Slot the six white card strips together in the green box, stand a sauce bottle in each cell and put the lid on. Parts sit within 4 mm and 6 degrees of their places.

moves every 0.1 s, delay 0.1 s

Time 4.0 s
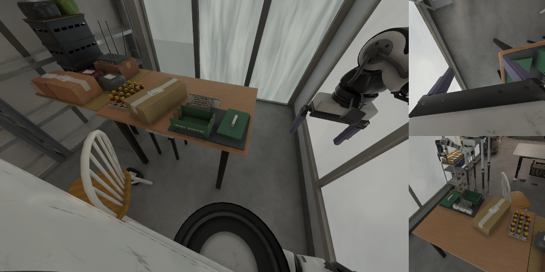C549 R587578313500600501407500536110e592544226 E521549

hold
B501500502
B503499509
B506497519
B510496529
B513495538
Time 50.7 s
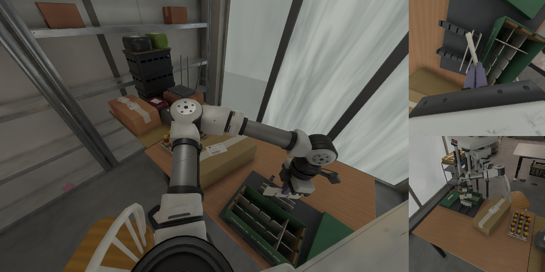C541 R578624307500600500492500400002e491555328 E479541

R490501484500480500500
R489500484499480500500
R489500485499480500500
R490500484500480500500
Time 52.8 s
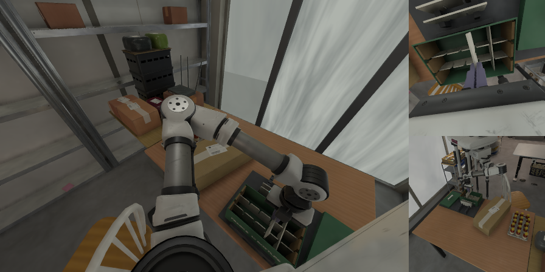C541 R565631287500600499574499433002e486551326 E479541

R500526500
R500531500
R500532500
R500531500
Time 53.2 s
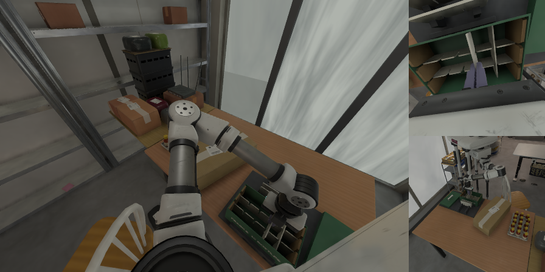C541 R565643287500600499574499433002e489556328 E479541

R500530500
R500522500
R499512500
R499505500
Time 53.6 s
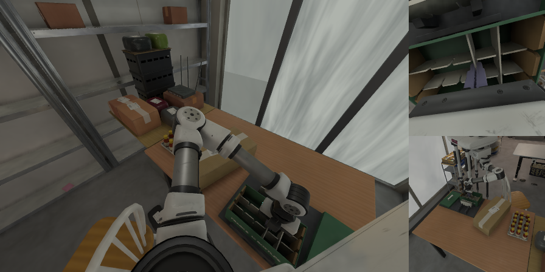C541 R565652287500600499574499433002e491562329 E479541

hold
hold
hold
R499502500500500501512
hold
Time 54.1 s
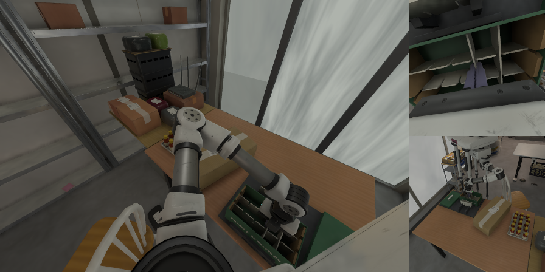C541 R565653287500600499574499433002e492562330 E479541

hold
hold
hold
hold
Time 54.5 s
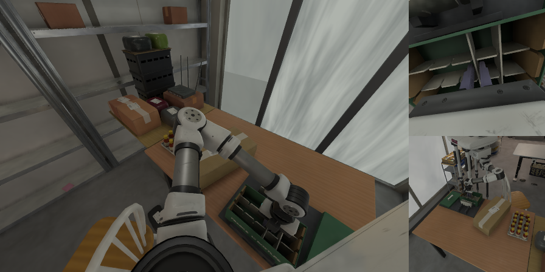C541 R565653287500600500574500433014e492563329 E479541

R501496500
R500486501
R500475501
R500467500
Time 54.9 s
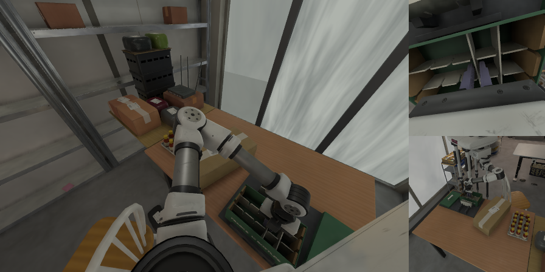C541 R565651287499600499574500433014e491561329 E479541

R500466500500502500500
R501473502500509500500
R503481505500515500500
R505488508500519500500
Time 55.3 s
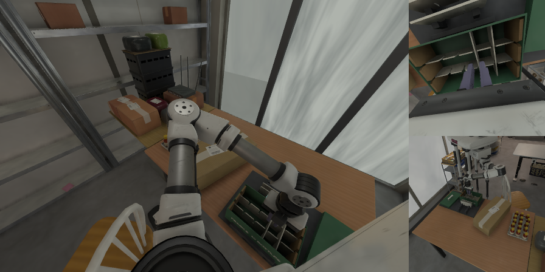C541 R565638287500600500571500429014e488554327 E479541

R507491511500520500500
R508493512500520500500
R508495513500520500500
R508497514500520500500
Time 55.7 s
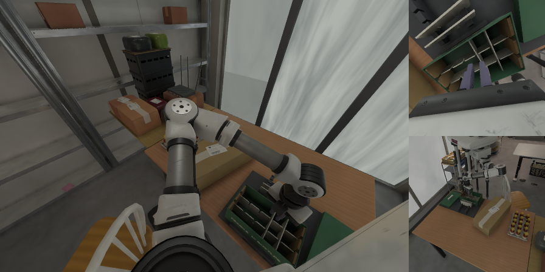C541 R567634291500600500548500412014e487554327 E479541

R509498514500520500500
R509498514500520500500
R509499513500520500500
R509499513500520500500
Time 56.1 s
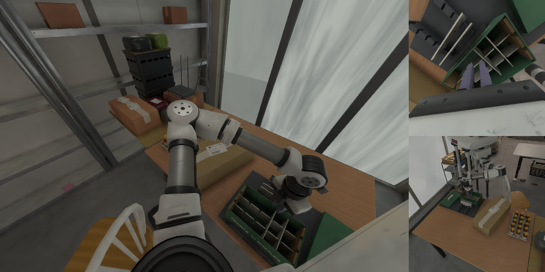C541 R571633297500600499521500402014e488556328 E479541

R509500514500520500500
R509500514500520500500
R508501514500520500500
R508500514500520500500
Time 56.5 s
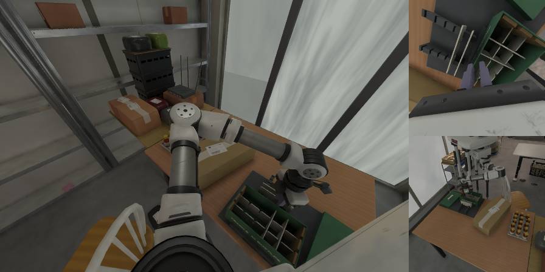C541 R575632303500600499493499400014e490558328 E479541

R509500514500520499500
R509501514500520499500
R509502514500520500500
R508503514501519500500
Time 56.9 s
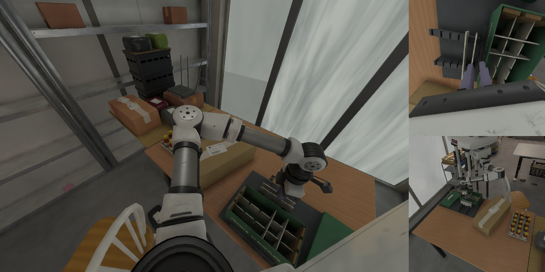C541 R578633308500600499464499407014e491561329 E479541

R508503513501519500500
R507505511500519500500
R506507509500517500500
R504506505500510500500
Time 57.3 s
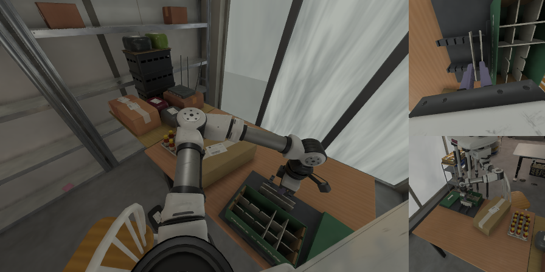C541 R581634314500600500440500420014e494563330 E479541

R502502502500504500500
hold
hold
hold
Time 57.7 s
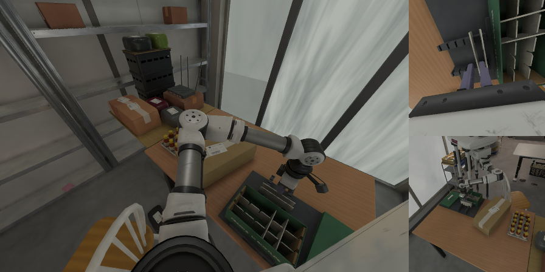C541 R582635315500600499433499426014e495565330 E479541

R500508500
R500518501
R500525500
R499526500500500500486
R500518500
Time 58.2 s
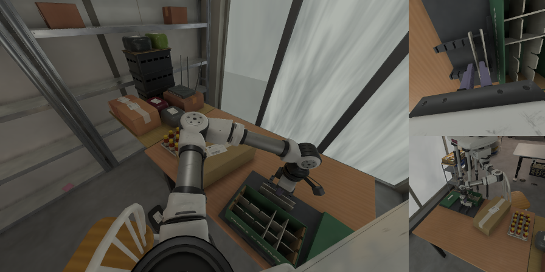C541 R582642315500600499433499426014e495568330 E479541

R500508500
hold
hold
hold
